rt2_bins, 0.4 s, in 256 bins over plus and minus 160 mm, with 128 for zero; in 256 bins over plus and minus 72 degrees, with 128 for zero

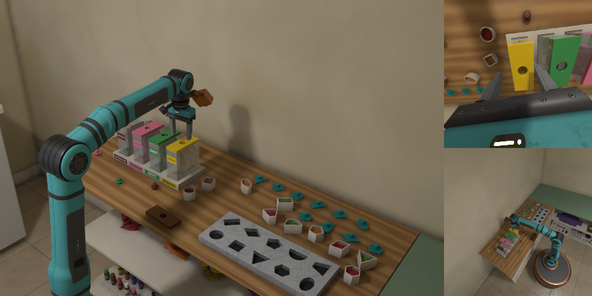R 612 263 220, 0 0 -100, -46 89 1, 65. Base. Camera -104 -1220 1103, 45 74 -50, 86 -51 2

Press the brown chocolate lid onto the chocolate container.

0 87 83 100 128 128 168 104 128 128 128
